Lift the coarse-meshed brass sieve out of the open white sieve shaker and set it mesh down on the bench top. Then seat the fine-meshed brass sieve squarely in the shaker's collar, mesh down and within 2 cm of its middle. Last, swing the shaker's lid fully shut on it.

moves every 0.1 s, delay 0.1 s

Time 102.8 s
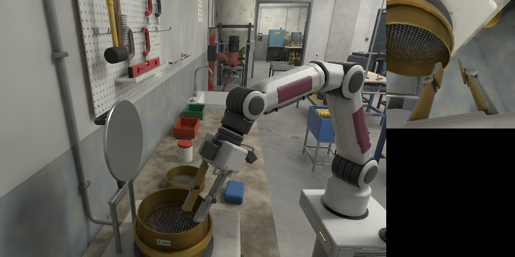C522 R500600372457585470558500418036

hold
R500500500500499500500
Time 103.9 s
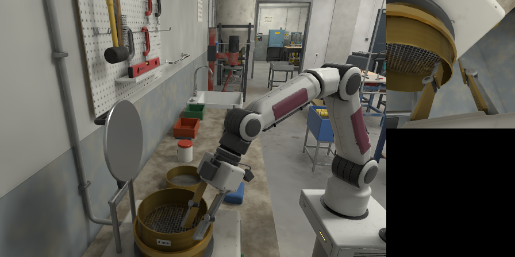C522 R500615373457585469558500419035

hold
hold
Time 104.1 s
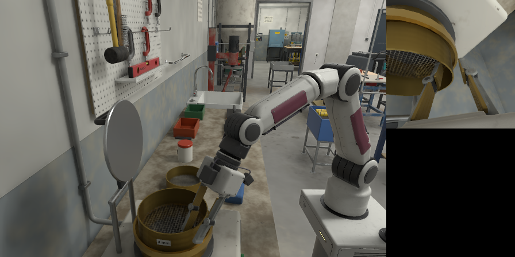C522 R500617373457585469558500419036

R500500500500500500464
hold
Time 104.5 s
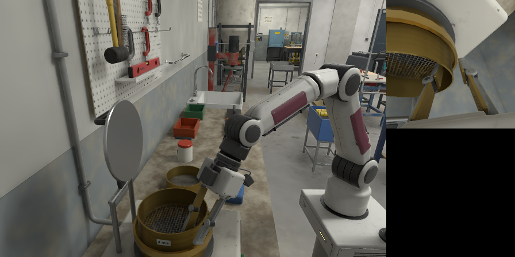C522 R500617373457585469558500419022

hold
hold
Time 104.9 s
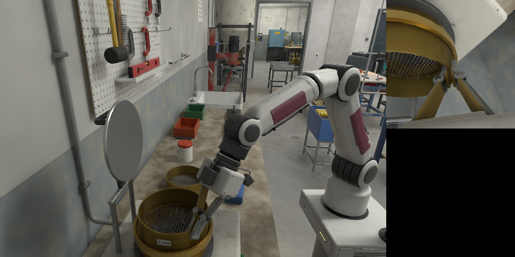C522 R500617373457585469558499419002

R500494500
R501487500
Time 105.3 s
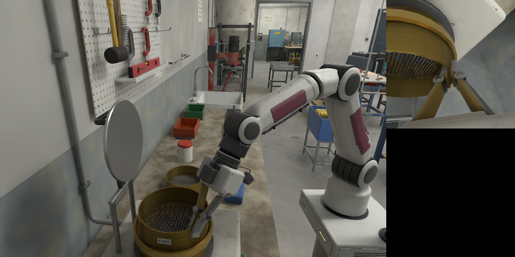C522 R501614373458585469558499419002

R501475500
R501479500
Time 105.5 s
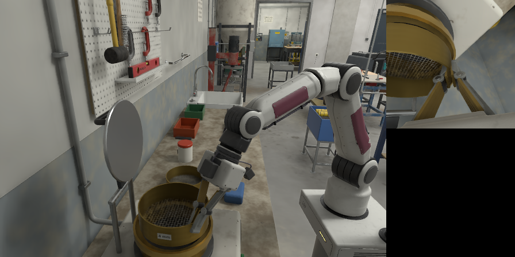C522 R501610373458585469558499419002

R501485500
hold
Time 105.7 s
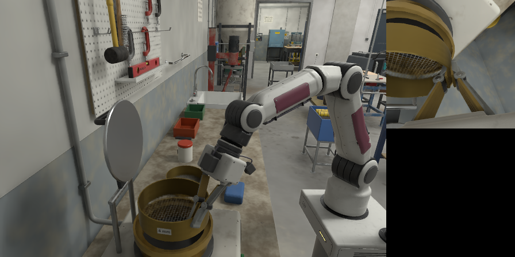C522 R501607373458585469558499419002

hold
hold
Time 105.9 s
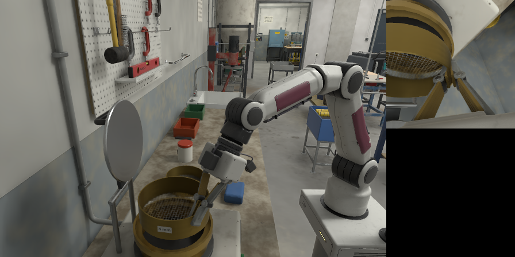C522 R501606373458585469558499419002

R500499501501500502500
hold
hold
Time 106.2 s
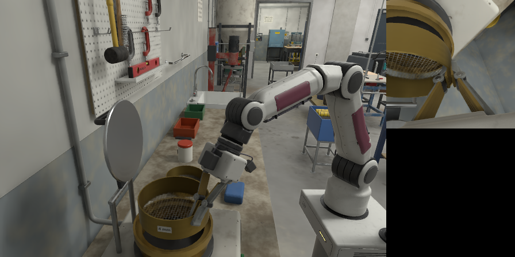C522 R501606373457585469558499419002

R500499500
R501499501
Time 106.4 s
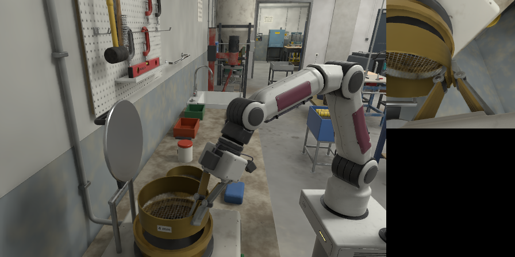C522 R501606373457585469558500419002

R502499505
R504498512
R508497525
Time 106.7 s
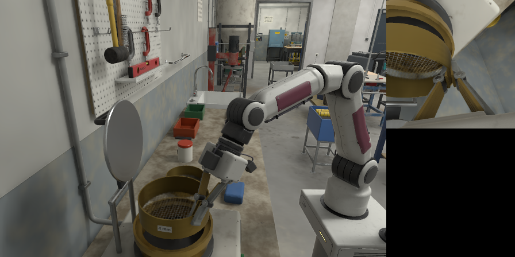C522 R501606374457585469558500419002

R512497538
R517498551501499500500
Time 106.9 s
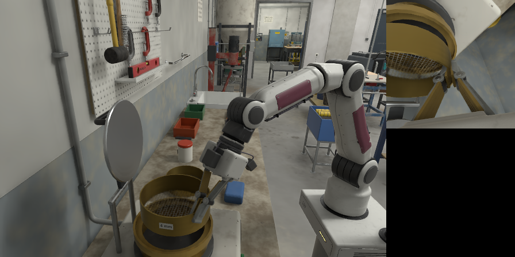C522 R503606378457584468559500419002

R519499560502499500500
R521501565502499500500
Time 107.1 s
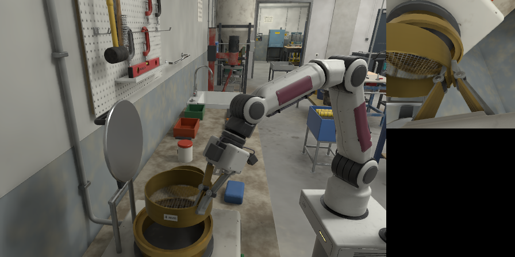C522 R506606387457584468559499419002

R521503566502499500500
R522507566502498500500
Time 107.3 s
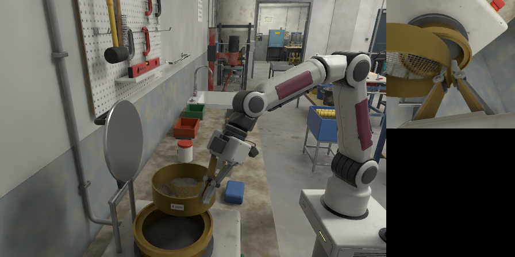C522 R509606398457584468560500420002

R522509565502497500500
R522512564502495500500
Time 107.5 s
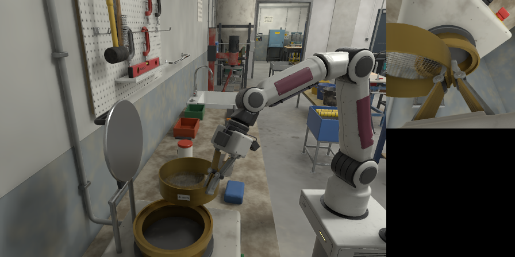C522 R513607409458585467561500421002

R521514564501494500500
R520518563501494500500
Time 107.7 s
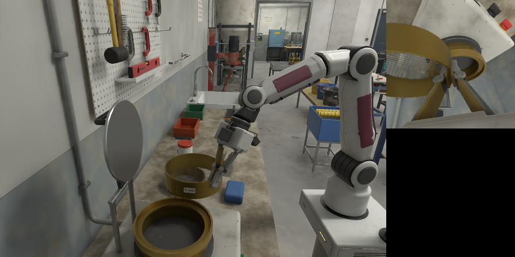C522 R517610420459585466563499423002

R520521562501494500500
R519527557502493500500
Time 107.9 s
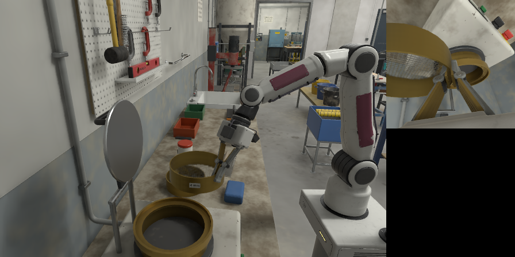C522 R520613431461584464566499425002

R517533550502493500500
R513542537
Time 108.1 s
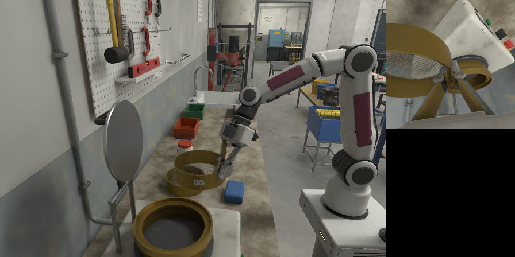C522 R523617441462585462569499428002

R508549525
R505554513
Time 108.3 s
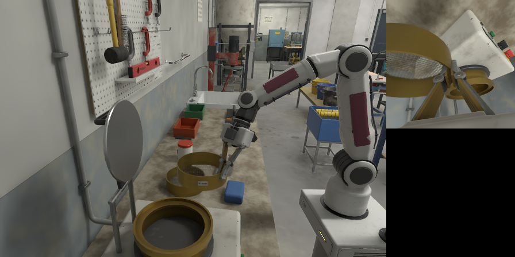C522 R525625447464585461571499430002

R502555506
R501556502
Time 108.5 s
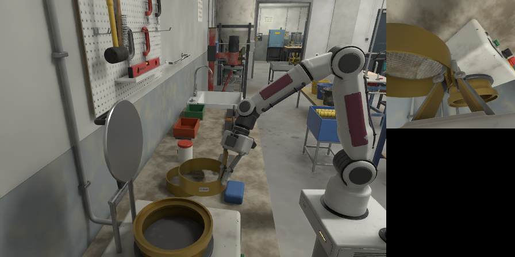C522 R526634449464585461572499430002

R501555501
R501555501
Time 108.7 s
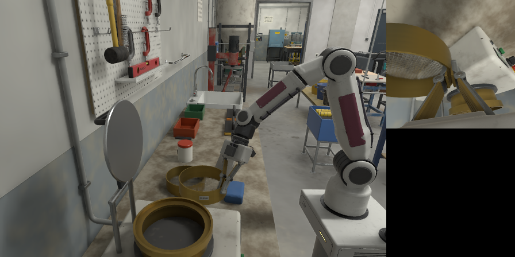C522 R526644449464585462572499430002

R501554501
R501548501
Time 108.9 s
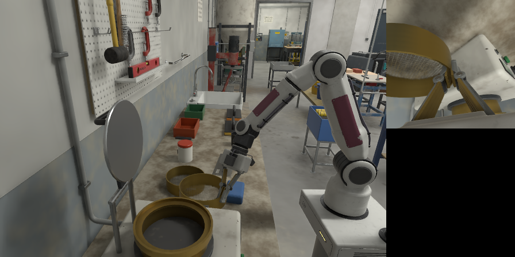C522 R526654449464585462571499430002

R501539501
R501527500
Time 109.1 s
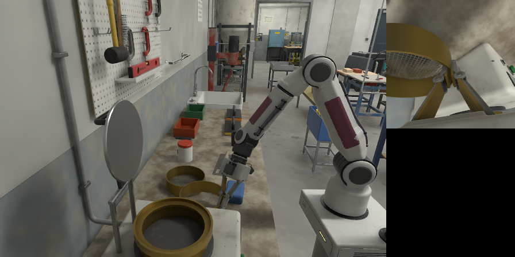C522 R526663449464585462571499430002

R500517500
R500511500
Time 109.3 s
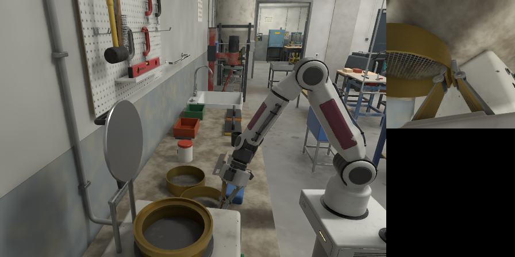C522 R526667449464585462571499430002

R500507500
R500505500
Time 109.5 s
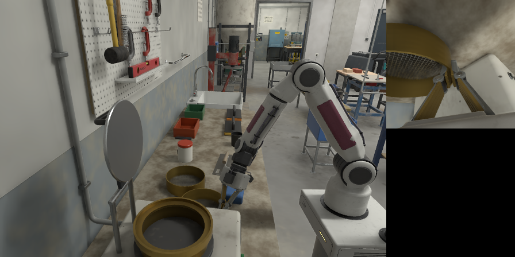C522 R526669449463585462571499430002

hold
hold
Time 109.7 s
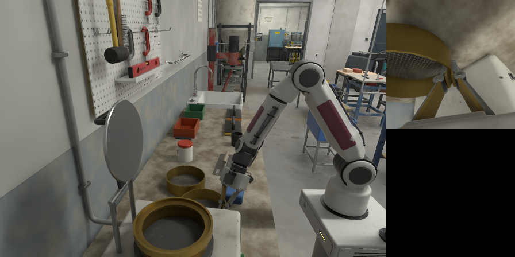C522 R526669449463585462571499430002

hold
R500499500
hold
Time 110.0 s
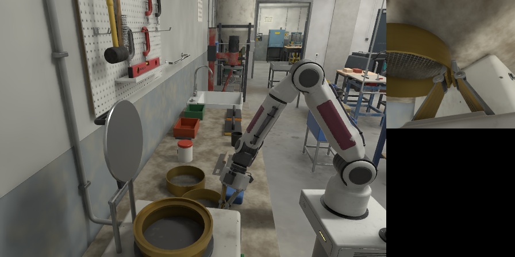C522 R526669450463585462571499430002

hold
hold
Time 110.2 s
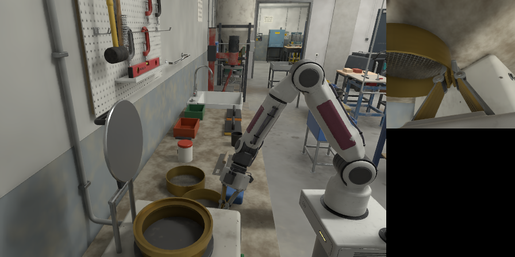C522 R526669449463585462571499430002

hold
R500500500500500500530
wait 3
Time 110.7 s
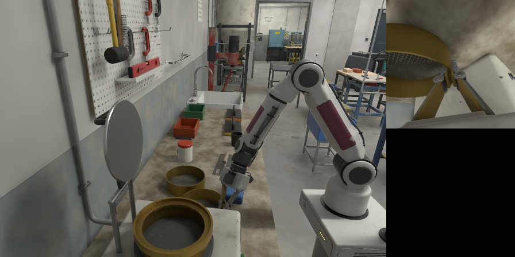C522 R526669449464585462571499430002

hold
hold
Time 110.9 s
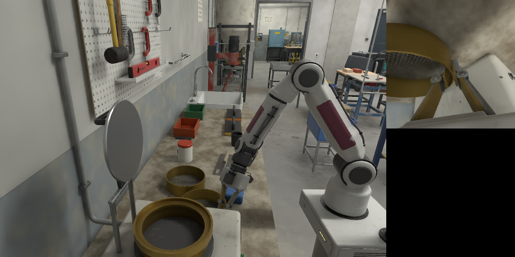C522 R526669449464585462571499430033

hold
R500497500
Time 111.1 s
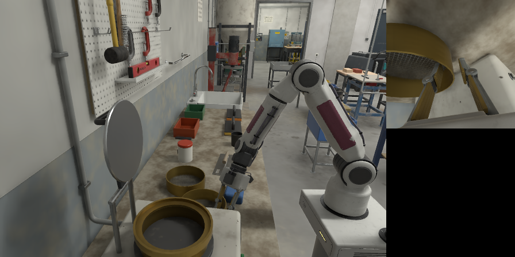C522 R526669449464585462571499430036

R500491500
R500478500
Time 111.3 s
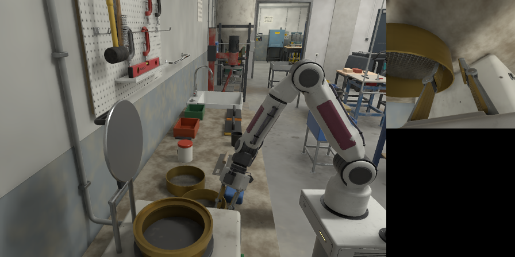C522 R526669449464585462571499430036

R498466503
R493459514500502500500
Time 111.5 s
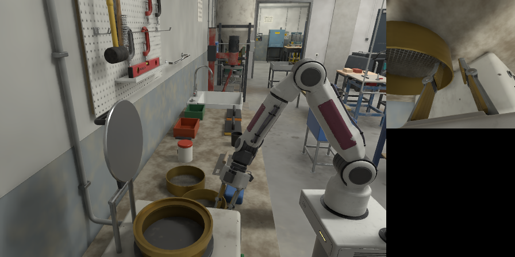C522 R526665449463585462571499430036

R487463527500504500500
R481475542500507500500
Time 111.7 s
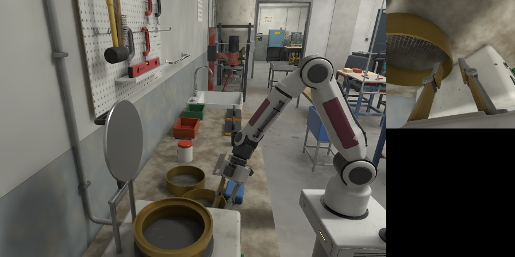C522 R525657452463585462570499429036

R476488552500509500500
R472497559500510500500
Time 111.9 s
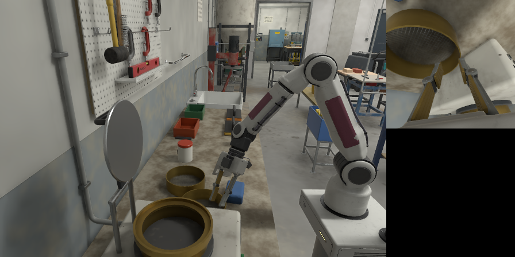C522 R522653459461585464567499426036

R471500561500510500500
R471501562500510500500
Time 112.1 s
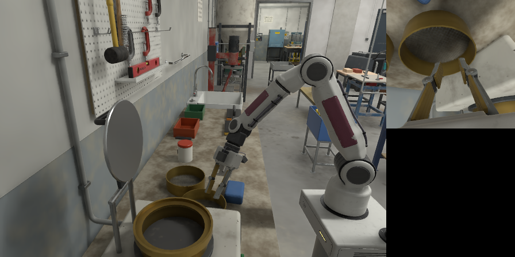C522 R517653469459585466563499422036

R471500562501511500500
R471501562501511500500
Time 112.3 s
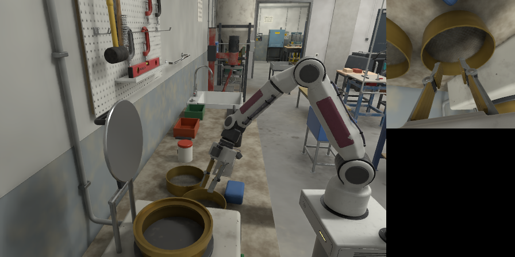C522 R512653480458585468558499419036

R471500561501511501500
R471501561501510501500
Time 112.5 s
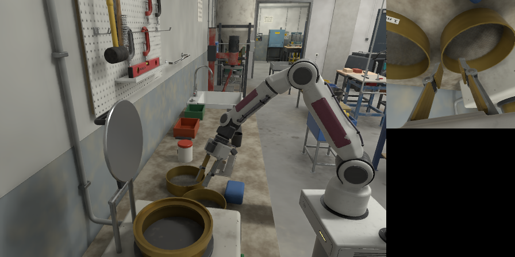C522 R507653491456585471553499415036

R471500561501510501500
R471500561501511501500
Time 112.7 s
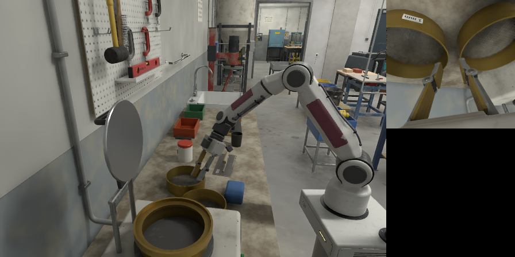C522 R502653501454585474548499412036

R471500562501511501500
R471500561500511501500
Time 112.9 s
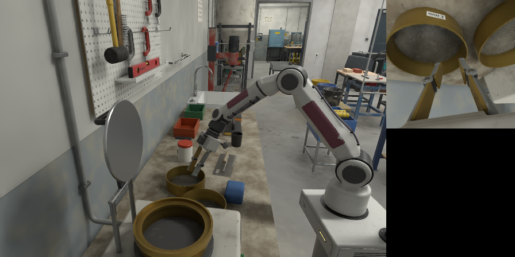C522 R497653512453585477542499409036

R472501560500510500500
R474500554500509500500
